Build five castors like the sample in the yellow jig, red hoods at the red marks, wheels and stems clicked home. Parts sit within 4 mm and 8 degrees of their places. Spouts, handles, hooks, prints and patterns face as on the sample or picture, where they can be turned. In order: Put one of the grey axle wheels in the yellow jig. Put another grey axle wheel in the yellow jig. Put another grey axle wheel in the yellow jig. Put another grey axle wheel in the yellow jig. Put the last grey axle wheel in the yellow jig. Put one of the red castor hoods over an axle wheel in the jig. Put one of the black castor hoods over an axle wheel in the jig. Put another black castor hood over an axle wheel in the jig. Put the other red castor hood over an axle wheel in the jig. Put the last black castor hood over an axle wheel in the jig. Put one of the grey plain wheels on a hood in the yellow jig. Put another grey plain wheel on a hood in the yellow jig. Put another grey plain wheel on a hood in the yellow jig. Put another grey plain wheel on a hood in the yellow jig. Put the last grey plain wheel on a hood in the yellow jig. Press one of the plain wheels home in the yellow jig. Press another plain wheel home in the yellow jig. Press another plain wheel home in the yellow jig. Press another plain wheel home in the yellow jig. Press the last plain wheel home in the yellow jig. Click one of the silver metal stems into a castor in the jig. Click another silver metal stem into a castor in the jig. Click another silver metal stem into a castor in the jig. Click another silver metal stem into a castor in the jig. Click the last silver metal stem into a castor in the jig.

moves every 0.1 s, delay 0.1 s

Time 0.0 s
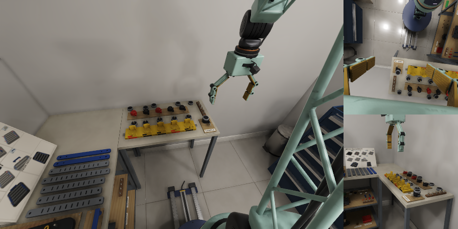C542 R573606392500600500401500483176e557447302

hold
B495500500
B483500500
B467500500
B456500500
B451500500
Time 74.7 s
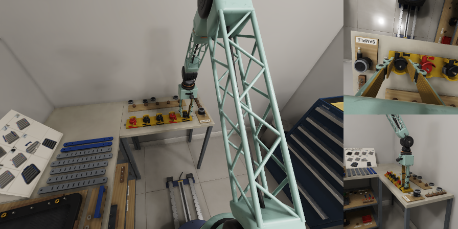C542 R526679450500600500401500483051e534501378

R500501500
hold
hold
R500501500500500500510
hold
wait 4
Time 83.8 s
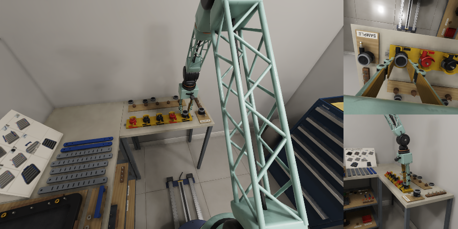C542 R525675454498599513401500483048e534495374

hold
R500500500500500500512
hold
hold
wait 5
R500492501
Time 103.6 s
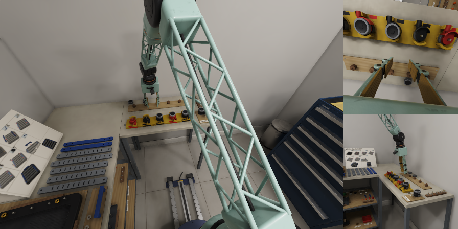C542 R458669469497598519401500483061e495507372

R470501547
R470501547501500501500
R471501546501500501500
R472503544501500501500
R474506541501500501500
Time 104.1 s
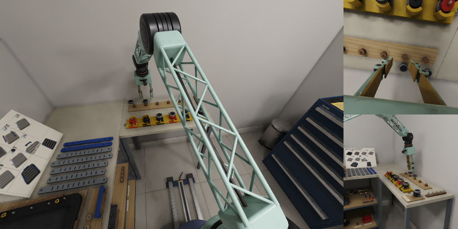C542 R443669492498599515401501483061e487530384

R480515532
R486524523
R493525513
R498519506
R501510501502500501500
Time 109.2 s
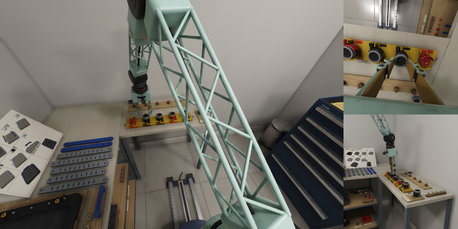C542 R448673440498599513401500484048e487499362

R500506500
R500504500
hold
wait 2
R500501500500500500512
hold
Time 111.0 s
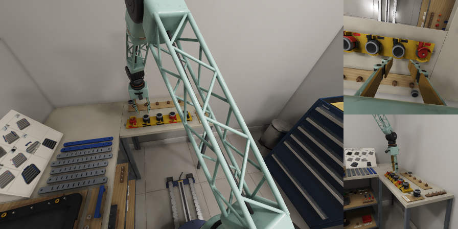C542 R442669449498599514401500484061e485501363

R464501544503499501500
R464500545504500502500
R465501545505500502500
R464501545505500501500
R464501545505500501500
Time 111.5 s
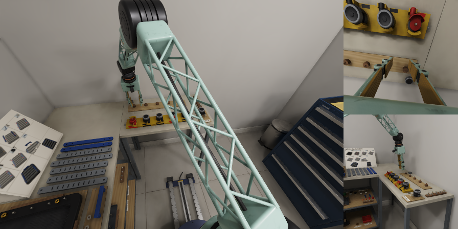C542 R422669474498599517401501483061e475523374

R464501546505500502500
R465501545505500502500
R467502542505500502500
R469505539505499502500
R475511533
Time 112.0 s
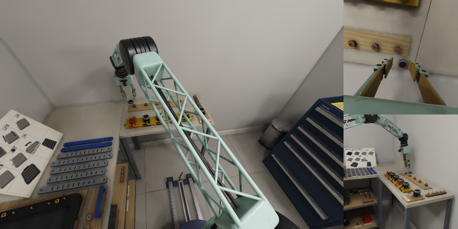C542 R406669493498598520401501484061e468545381

R481522525504500502500
R488527516
R494522508
R498512503503500501500
hold
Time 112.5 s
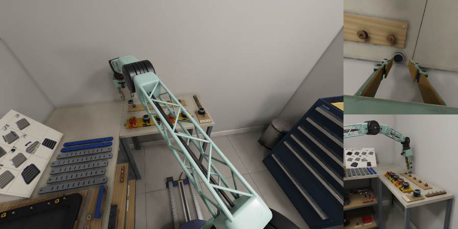C542 R399679502496597522401500483061e463568386

hold
hold
R501501501
R505502504
R508506507
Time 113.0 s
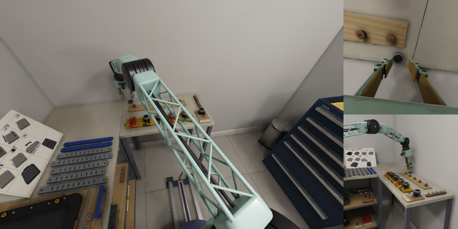C542 R399680503496597524401500483061e463566386

R507512506
R503518503
R501516501
R500512501
R500505500
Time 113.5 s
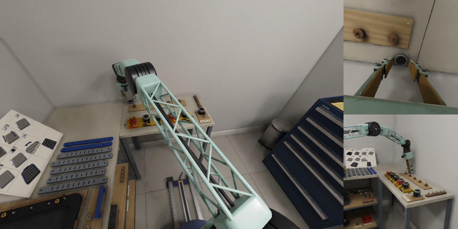C542 R402686505496597524401500483061e464572388

hold
hold
hold
hold
R500500500500500500460
R500500500500500500460
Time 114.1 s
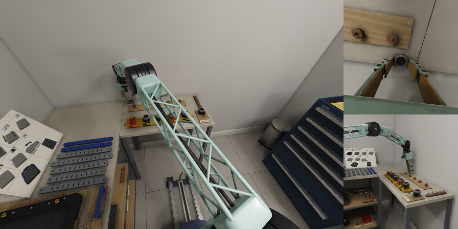C542 R402687505496597524401500483061e464572388

R500500500500500500460
R500500500500500500460
R500500500500500500490
R500500500500500500490
R500496500500500500490
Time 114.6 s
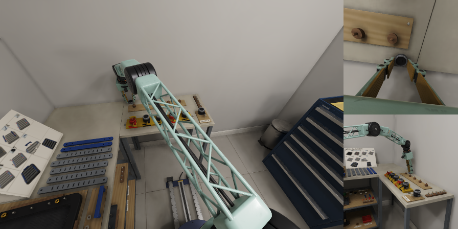C542 R402687505496597524401500483048e464572388

R500488500
R500475498
R501462496
R504458488
R507464478
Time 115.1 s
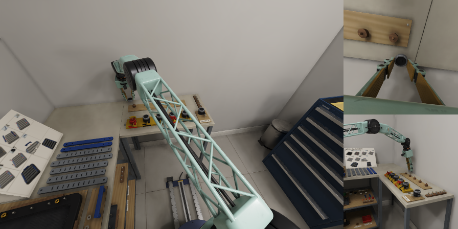C542 R402675504495597525401500483048e466559385

R510476468
R513487460
R515494454
R515498450
R516499449
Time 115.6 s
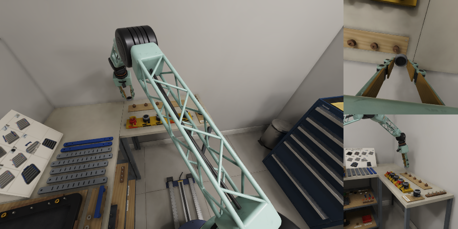C542 R407667487495596526401499483048e468533376

R516500449
R516500449
R515500449
R516500449
R515501450
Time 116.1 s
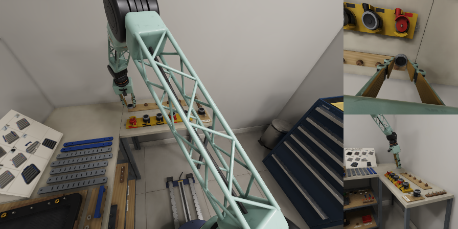C542 R415666460495596526401499483048e472510362

R515502453
R513504459
R510508468
R506511481
R502511492
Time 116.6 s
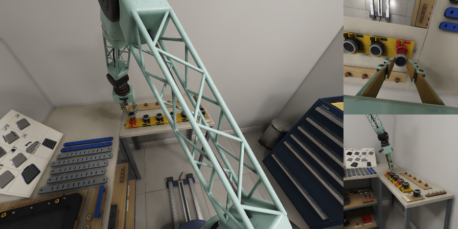C542 R423668437495597525401499483048e473498352

R500508499
hold
hold
R500500500
hold
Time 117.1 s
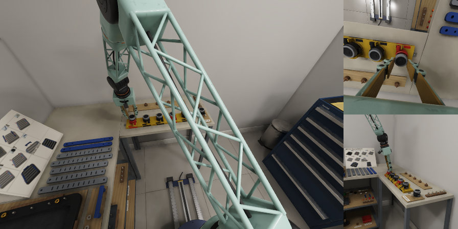C542 R423671436496597524401500483048e472499353

R500502500
R500504500
R500507500
R500507500
R500507500
R500506500
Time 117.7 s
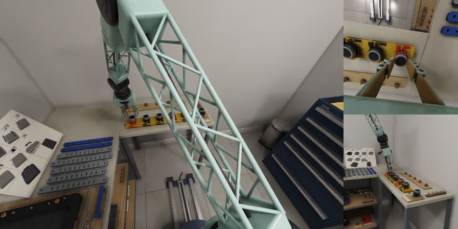C542 R423673436496597524401500483048e472501354

R500504500
hold
hold
R500500500500500500512
hold
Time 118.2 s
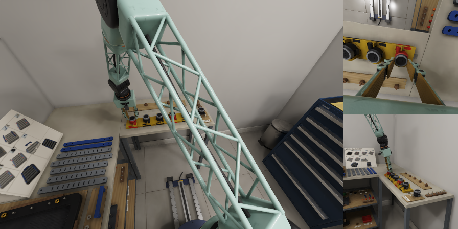C542 R423675436496597524401500483050e471502354

hold
hold
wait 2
R500496500
R500492500498500500500
R501491500492500498500
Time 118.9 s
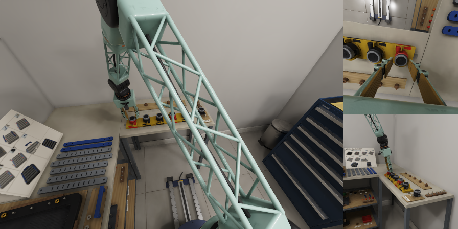C542 R423673436496597523401500483061e472501354

R501495500486500497500
R499497500483500497500
R499496499485500498500
R499497499490500499500
hold
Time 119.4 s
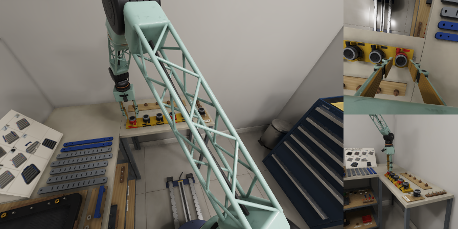C542 R423671435500600502401501483061e473507360

hold
hold
hold
R501500500500500500460
R501501500500500500460
R500503500500500500460
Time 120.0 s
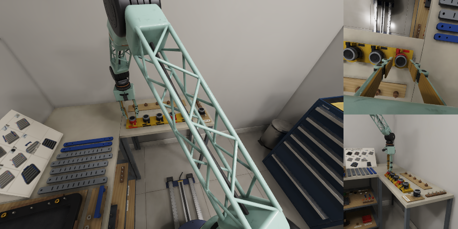C542 R423671435500600500401500483061e473508361

R500504500500500500460
R500507500500500500468
R500509500
R500512500
R500513500
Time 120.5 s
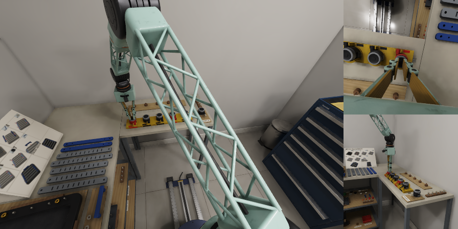C542 R423673435500600500401500483016e472510362

R500517500
R500520500
R500521500
hold
hold
R500514500
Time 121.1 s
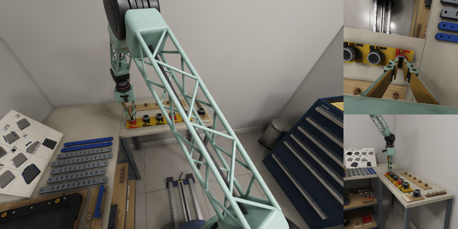C542 R423674436500600500401500483016e471511363

R500506500
R500499500
R501492500
R507487501
R515485502
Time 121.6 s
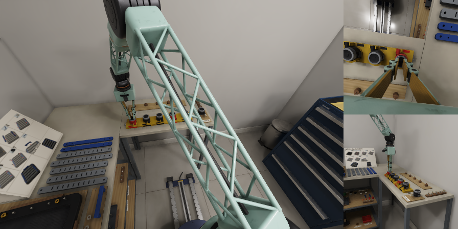C542 R423671435500600500401500483016e472509362

R530491505
R542496508
R548500509
R544502508
R531507505
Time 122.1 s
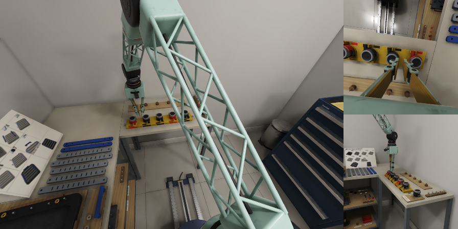C542 R441669438500600500401500483016e483503363

R518513503
R507515502
R503512500
R500510499
R499514499
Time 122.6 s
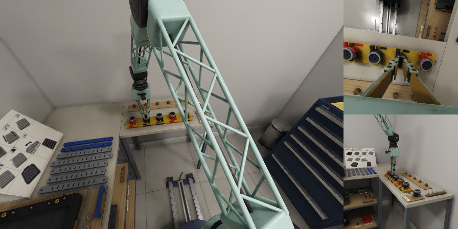C542 R449673440500600500401500483016e487504367

R500519499
R500522499
hold
R500522499
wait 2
R500514499
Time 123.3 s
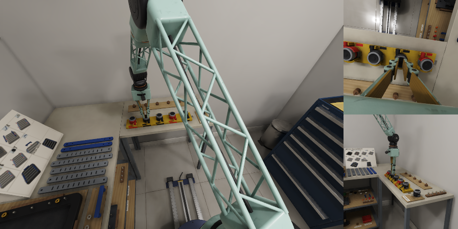C542 R448674440500600500401500483016e486505367

R500507499
R500499499
R501492499
R507487501
R515486503
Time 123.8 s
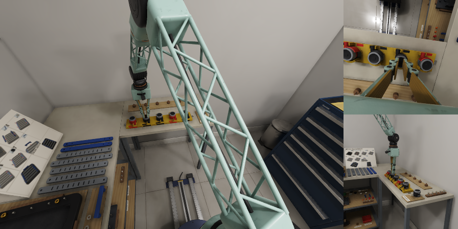C542 R449672439500600500401500483016e487503366

R530491505
R542497507
R548500509
R544502508
R531507505
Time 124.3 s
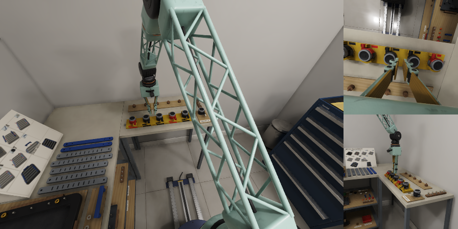C542 R465668442500600500401500483016e498499367

R518513503
R507515501
R502511501
R500510500
R500514500
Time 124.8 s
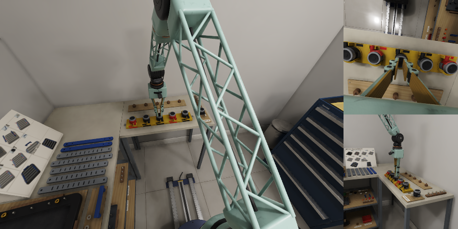C542 R474673444500600500401500483016e502500370

R500519500
R500522500
R499522500
hold
hold
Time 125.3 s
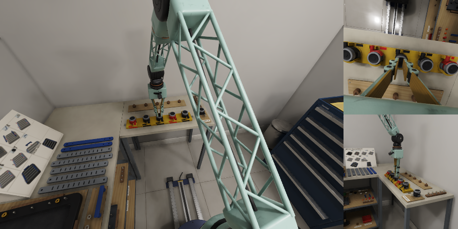C542 R474674444500600500401500483016e502501371

R500514500
R500507500
R500499500
R501492500
R506487501
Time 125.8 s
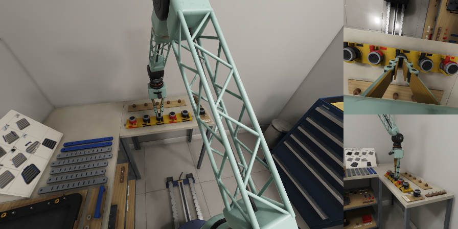C542 R474673444500600500401500483016e502500370

R515486502
R530492505
R542496507
R548500508
R544502507
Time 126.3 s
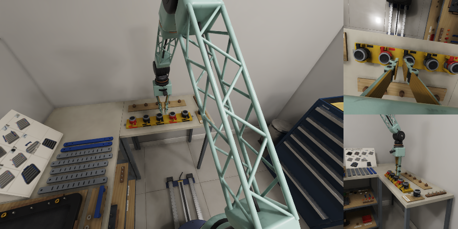C542 R488668446500600500401500483016e513496370

R532508505
R518513503
R507514501
R502511500
R500510500
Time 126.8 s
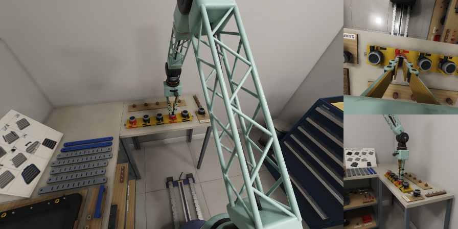C542 R500673448500600500401500483016e518498373

R499514500
R500518500
R500521500
R500521500
hold
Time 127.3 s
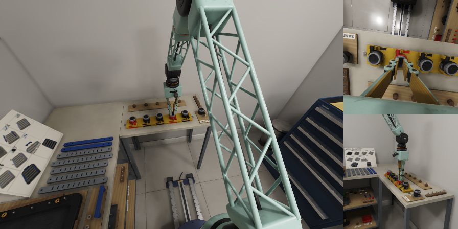C542 R500674449500600500401500483016e518499375

hold
R500514500
R500507500
R500499500
R501492500
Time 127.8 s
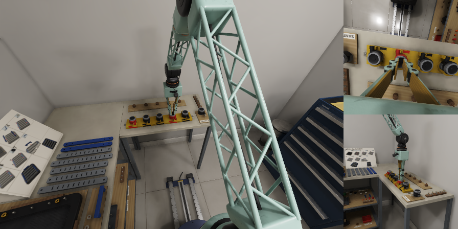C542 R500673448500600500401500483016e518499374

R506487501
R514485503
R530492506
R542497508
R548500508
